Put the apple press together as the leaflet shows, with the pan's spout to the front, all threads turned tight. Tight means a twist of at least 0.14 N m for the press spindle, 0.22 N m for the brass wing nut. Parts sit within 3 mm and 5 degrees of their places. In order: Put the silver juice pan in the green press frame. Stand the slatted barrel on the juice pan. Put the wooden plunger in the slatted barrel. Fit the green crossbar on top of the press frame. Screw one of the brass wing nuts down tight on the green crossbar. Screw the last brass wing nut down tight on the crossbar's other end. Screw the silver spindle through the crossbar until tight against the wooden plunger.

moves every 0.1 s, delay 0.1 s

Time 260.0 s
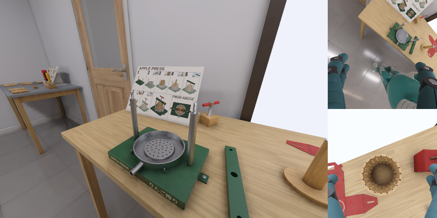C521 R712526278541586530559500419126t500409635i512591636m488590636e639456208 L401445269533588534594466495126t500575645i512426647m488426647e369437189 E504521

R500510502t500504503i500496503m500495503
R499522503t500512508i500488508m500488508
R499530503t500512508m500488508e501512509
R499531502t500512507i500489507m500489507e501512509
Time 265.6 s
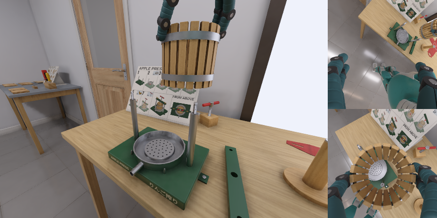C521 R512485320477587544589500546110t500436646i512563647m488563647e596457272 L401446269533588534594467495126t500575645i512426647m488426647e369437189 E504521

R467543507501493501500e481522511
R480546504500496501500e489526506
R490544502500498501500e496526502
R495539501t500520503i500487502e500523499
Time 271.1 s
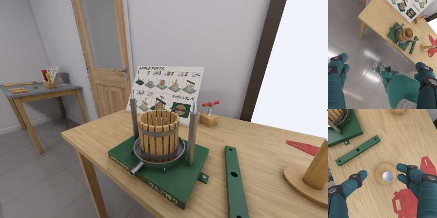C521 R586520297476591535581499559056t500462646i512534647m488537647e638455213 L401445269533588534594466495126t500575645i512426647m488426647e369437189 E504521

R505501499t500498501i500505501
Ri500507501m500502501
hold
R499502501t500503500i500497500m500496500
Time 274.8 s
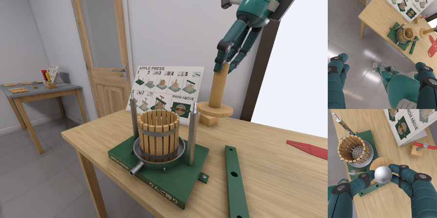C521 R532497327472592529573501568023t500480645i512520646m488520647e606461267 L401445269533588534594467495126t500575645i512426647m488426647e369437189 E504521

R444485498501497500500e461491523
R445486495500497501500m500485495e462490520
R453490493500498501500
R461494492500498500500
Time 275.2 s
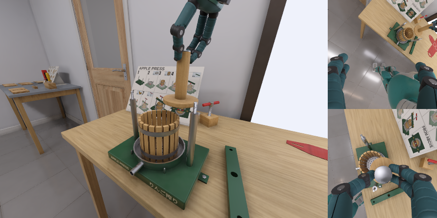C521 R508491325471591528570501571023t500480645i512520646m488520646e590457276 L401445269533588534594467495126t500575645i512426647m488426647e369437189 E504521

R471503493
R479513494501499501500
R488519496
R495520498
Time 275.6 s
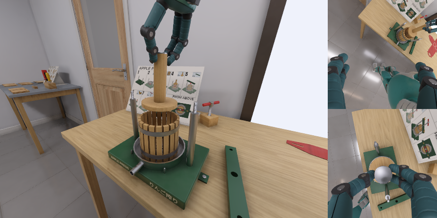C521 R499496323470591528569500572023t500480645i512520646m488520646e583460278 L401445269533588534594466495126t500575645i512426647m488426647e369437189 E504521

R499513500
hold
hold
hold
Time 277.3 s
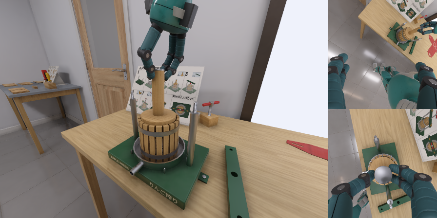C521 R498503323474593525569500572023t500480645i512520646m488520646e581463279 L401445269533588534594466495126t500575645i512426647m488426647e369437189 E504521

hold
hold
hold
R500511500
R500524500
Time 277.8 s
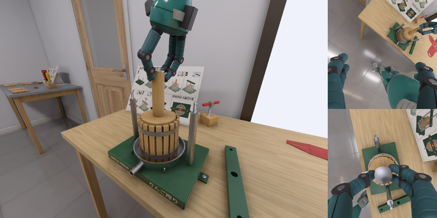C521 R498505323474593526569500572023t500480645i512520646m488520646e581464279 L401445269533588534594466495126t500575645i512426647m488426647e369437189 E504521

R500535500e502516500
R500538500
R500536500
R500531499
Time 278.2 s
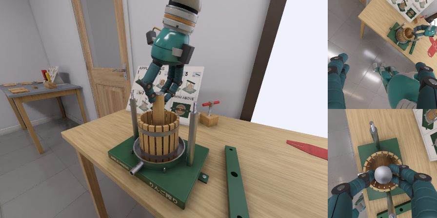C521 R498519323474593525569500572023t500480645i512520646m488520646e582470279 L401445269533588534594466495126t500575645i512426647m488426647e369437189 E504521

R500522500
R500513500
R500504500
hold
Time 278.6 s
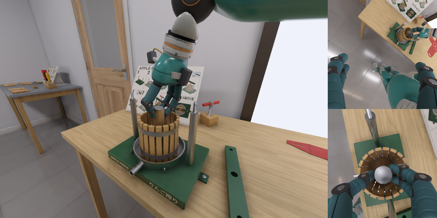C521 R498528323474593525569500572023t500480645i512520646m488520646e582476279 L401445269533588534594466495126t500575645i512426647m488426647e369437189 E504521

hold
R500500500500500499500t500508498i500493498m500492498
Rt500500501i500499500m500499500
R500500500t500499500i500501500m500501500
Rt500498500i500503500m500503500
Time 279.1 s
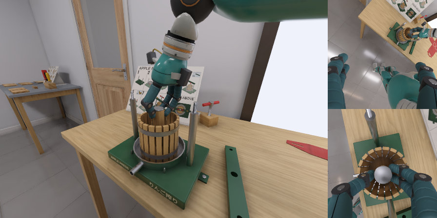C521 R498528323474593526569499572026t500478646i512521647m488521647e582476279 L401445269533588534594466495126t500575645i512426647m488426647e369437189 E504521

Rt500497499i500504500m500504500
Rt500493500i500508500m500508500
Rm500506500
hold
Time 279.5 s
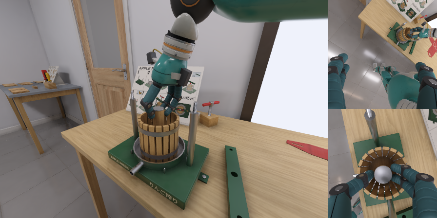C521 R498528323474593525569499572034t500475645i512525647m488525647e582476279 L401445269533588534594466495126t500575645i512426647m488426647e369437189 E504521

Rt500498500
hold
Rt500499500
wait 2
R500488500t500494500i500505500m500506500
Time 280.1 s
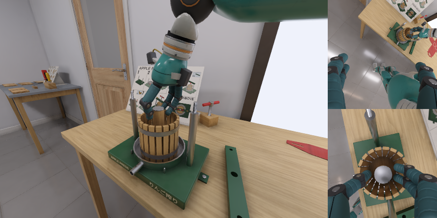C521 R498528323474593525569499572042t500470645i512530647m488529647e582476279 L401445269533588534594466495126t500575645i512426647m488426647e369437189 E504521

R501475500500499500500
R505462503500495500500
R512455505500491499500e508474498
R520456508502485499500e514475495
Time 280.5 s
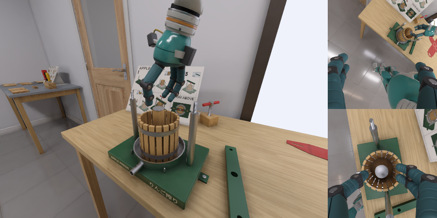C521 R499515323473593524565499576053t500465645i512534647m488534647e582471279 L401445269533588534594466495126t500575645i512426647m488426647e369437189 E504521

R525465509504481499500
R525478508506480498500
R522488506508481498500
R521496504510482497500
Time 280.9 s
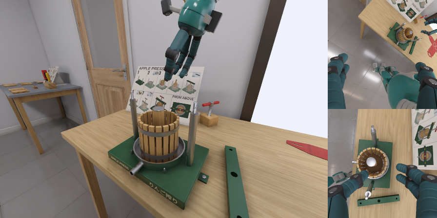C521 R509502327469592523542492590053t500464645i512534647m488535647e589463276 L401445269533588534594466495126t500575645i512426647m488426647e369437189 E504521

R521500503512482496500
R522506501514481495500
R523511499515480493500
R523516497515479491500
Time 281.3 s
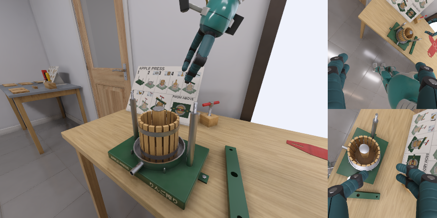C521 R520504328467589533509469594053t500464645i512534647m488535647e602466270 L401445269533588534594466495126t500575645i512426647m488426647e369437189 E504521

R522519494515479489500
R523524491512479486500
R522527489508480484500
R520530488503480482500
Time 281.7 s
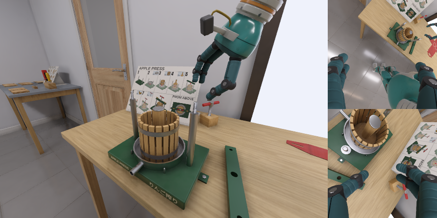C521 R530514324473588539472454584053t500464645i512534647m488535647e610468264 L401445269533588534594466495126t500575645i512426647m488426647e369437189 E504521

R519533486498479481500e503499498
R517533484494479483500
R516532482490480484500
R515534480488479485500
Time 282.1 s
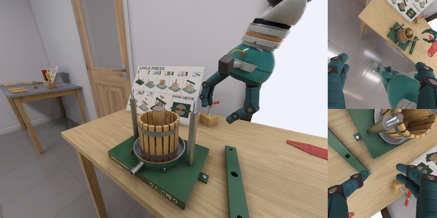C521 R539528317487596525437472572053t500464645i512534647m488535647e610469264 L401445269533588534594466495126t500575645i512426647m488426647e369437189 E504521

R513535479487478487500
R512537477487479490500
R511535476488480492500
R508528480492483495500
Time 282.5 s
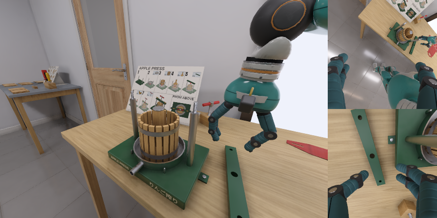C521 R545544306498600504414496551053t500464645i512534647m488535647e609474265 L401445269533588534594466495126t500575645i512426647m488426647e369437189 E504521

R505519485496488497500
R502510492498494499500
hold
R500500501500500500500
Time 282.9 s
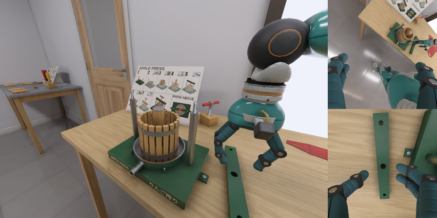C521 R546550302500600499408500540053t500464645i512534647m488535647e609477265 L401445269533588534594466495126t500575645i512426647m488426647e369437189 E504521

hold
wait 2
R500508501t500501500i500499500m500499500
R500517503t500506499i500495499m500495499
R500524502t500503500i500497500m500496500
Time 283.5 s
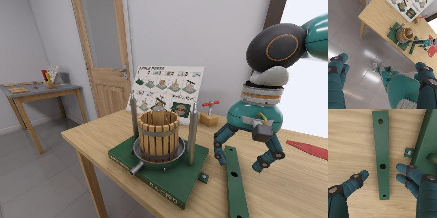C521 R546552303500600500409500540052t500465645i512534647m488535647e609477265 L401445269533588534594466495126t500575645i512426647m488426647e369437189 E504521

R500526501t500505499i500496499m500496499e496511501
R500521500t500511498i500491498m500491498
R500513500t500502500i500498500m500498500
R500508500t500497501i500502501m500502501
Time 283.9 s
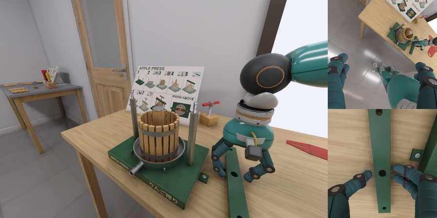C521 R546562303500600500409500540035t500474644i512526645m488527645e607483265 L401445269533588534594466495126t500575645i512426647m488426647e369437189 E504521

Rm500504501
hold
hold
Rt500503501i500497501m500497501
Rt500511500i500490500m500489500
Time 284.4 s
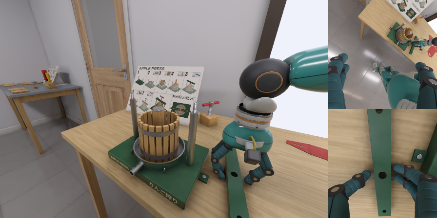C521 R546563303500600500409500540043t500469645i512529646m488529646e607483265 L401445269533588534594466495126t500575645i512426647m488426647e369437189 E504521

Rt500506500i500497500m500496500
Rt500510497i500492498m500492498
Rt500517494i500486496m500487496
Rt500522491i500481494m500482494
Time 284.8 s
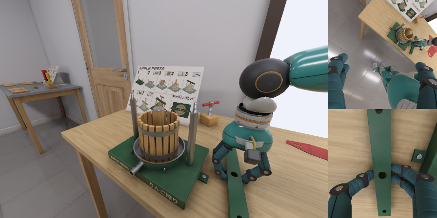C521 R546563303500600500409500540029t500477645i512523646m488523646e607483265 L401445269533588534594466495126t500575645i512426647m488426647e369437189 E504521

R500498500
R500487500t500521491m500483494
R500473502
R497457507501497500500
R495446512500493500500t500521492m500484495
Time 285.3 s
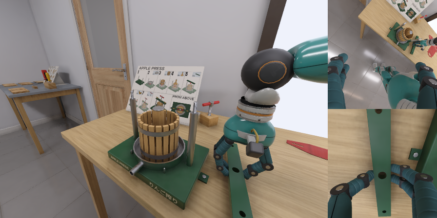C521 R546557303500600500409500540026t500478644i512521646m488521646e607480265 L401445269533588534594466495126t500575645i512426647m488426647e369437189 E504521

R491443520500488500500
R487447527500483499500
R482450531500478499500e473475517
R478453532499474500500e468476518
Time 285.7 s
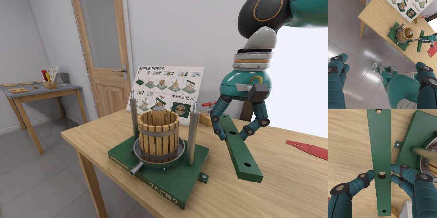C521 R542534312500600500403500524026t500478644i512521646m488521646e603469269 L401445269533588534594467495126t500575645i512426647m488426647e369437189 E504521

R474458529500472500500e465480517
R470463524500471500500t500519493i500484495e463484516
R467467519500470500500e462485513
R465474513501470499500
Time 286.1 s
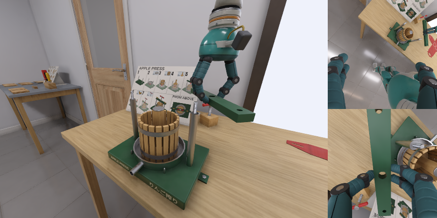C521 R529514326500600499403499477026t500478645i512521646m488521646e584459278 L401445269533588534594467495126t500575645i512426647m488426647e369437189 E504521

R462481506501471500500m500485495
R460489499500471500500i500485495
R458497493500471500500t500519493
R458502488501472500500t500518493m500486495
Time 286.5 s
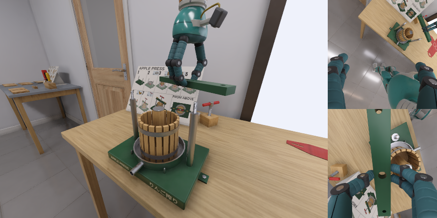C521 R514507328500600499419500441026t500478645i512521646m488521646e572457281 L401445269533588534594467495126t500575645i512426647m488426647e369437189 E504521

R466506488501478500500
R476506490500485500500
R488504494500493500500
hold
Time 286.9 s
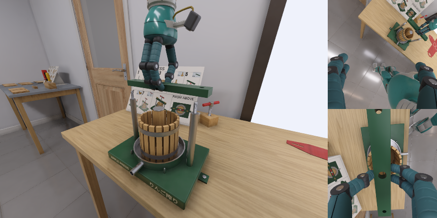C521 R499509323500600500445500417026t500478645i512521646m488521646e560458282 L401445269533588534594467495126t500575645i512426647m488426647e369437189 E504521

hold
hold
R500500500
R499502501
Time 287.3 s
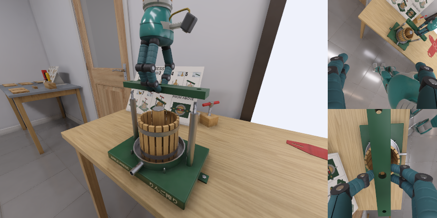C521 R498510322500600500445500416026t500478645i512521646m488521646e561459282 L401445269533588534594466495126t500575645i512426647m488426647e369437189 E504521

R499504501e498499500
R499504501499501500500e498499500
R499503501
R499504500
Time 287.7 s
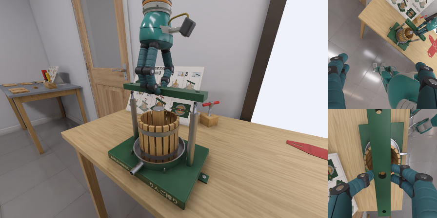C521 R498512323500600499444499417026t500478645i512521646m488521646e560459282 L401445269533588534594466495126t500575645i512426647m488426647e369437189 E504521

R500504500
R500504500
R500504500
R500504500
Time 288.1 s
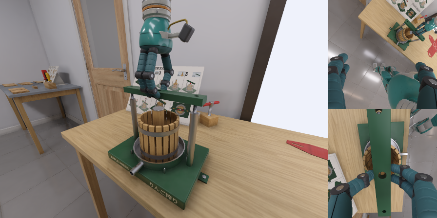C521 R498514323500600499444499417026t500478645i512521646m488521646e560460282 L401445269533588534594466495126t500575645i512426647m488426647e369437189 E504521

R500504500
R500504500
R500504500
R500504500
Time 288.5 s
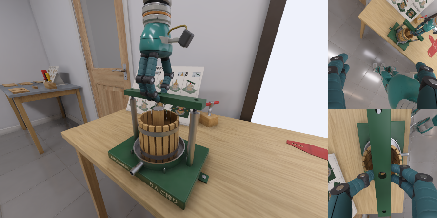C521 R498516323500600499444499417026t500478645i512521646m488521646e560461282 L401445269533588534594466495126t500575645i512426647m488426647e369437189 E504521

R500504500
R500504499
R500504499
R501504500
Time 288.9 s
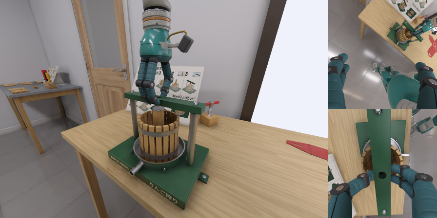C521 R498518323500600499444499417026t500478645i512521646m488521646e560462282 L401445269533588534594466495126t500575645i512426647m488426647e369437189 E504521

R500503500
R500501500
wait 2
R500501500t500509497i500492498m500493498
Rt500501500i500499500m500500501
Rt500499500i500501500m500501500
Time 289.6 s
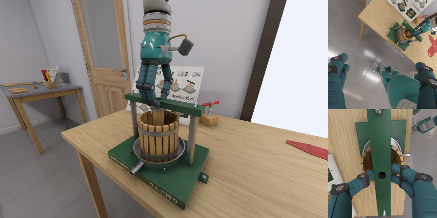C521 R498519323500600499444499417029t500476645i512522646m488522647e560463283 L401445269533588534594466495126t500575645i512426647m488426647e369437189 E504521

Rt500498500i500503500m500503500
Rt500497500i500504500m500504500
Rt500494500i500507500m500507500
hold
hold
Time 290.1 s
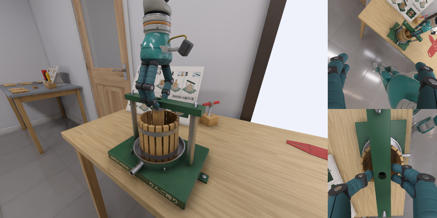C521 R498520323500600499444499417039t500472645i512527646m488527647e560463283 L401445269533588534594466495126t500575645i512426647m488426647e369437189 E504521

hold
hold
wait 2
R500490500t500501500i500499500m500499500
R502480500t500508499i500494499m500494499
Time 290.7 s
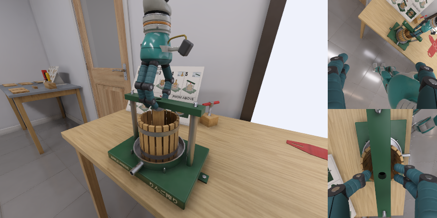C521 R498518323500600499444499417043t500469645i512530646m488530646e560463283 L401445269533588534594466495126t500575645i512426647m488426647e369437189 E504521

R508477500502501501500t500502500i500499500m500498500
R517481500504501502500t500509498i500493499m500493499
R532483501508502503500t500499501i500499501m500499501e542489494
R545486501512503505500t500504500i500497500m500497500e559491488
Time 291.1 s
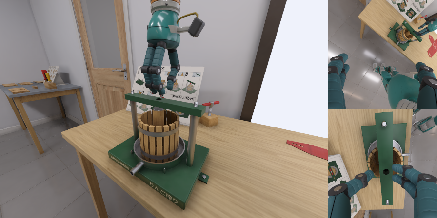C521 R503510323498600504443502418032t500476644i512525646m488525646e565459282 L401445269533588534594466495126t500575645i512426647m488426647e369437189 E504521

R553489500516503505500t500497501i500501500m500502500
R556493500518504505500i500501500m500501500
R556498500517504503500
R556502500515504501500
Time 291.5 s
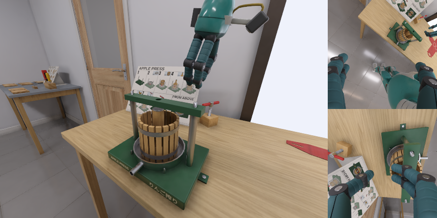C521 R530506324492594532437520425034t500474645i512525646m488525646e600457270 L401445269533588534594466495126t500575645i512426647m488426647e369437189 E504521

R556504501513504499500t500499500
R556507501510504497500
R555510502505505496500e530498471
R554512503500505496500
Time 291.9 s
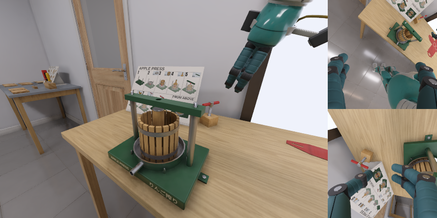C521 R552508325497589546434533432035t500473645i512526646m488526646e615459259 L401445269533588534594466495126t500575645i512426647m488426647e369437189 E504521

R553513503495505496500
R555514503491505496500
R554516504488504497500
R554517504486504499500
